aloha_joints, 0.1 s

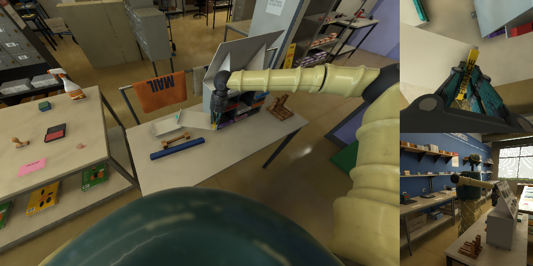R joints 102 32 73 111 -83 -73 75, 667 0 222, 0 8 -100, 3 -100 -8, 13. Torso joints 765. Base. Head 8 51. Camera 126 10 767, 62 8 -78, 14 -99 0
[1.781, 0.552, 1.278, 1.929, -1.446, -1.266, 1.304, 0.12, 0.765, 0.000, 0.000, 0.000, 0.136, 0.897]

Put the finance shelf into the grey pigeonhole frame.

[1.810, 0.652, 1.269, 1.996, -1.439, -1.290, 1.336, 0.00, 0.764, 0.000, 0.000, 0.000, 0.138, 0.897]
